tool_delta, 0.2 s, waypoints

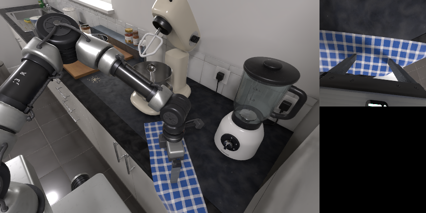R 49 597 352, 0 100 0, 13 0 -99, 124. Camera 1521, 1 66 75, 100 -1 0

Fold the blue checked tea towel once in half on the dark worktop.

R501496502500500520500
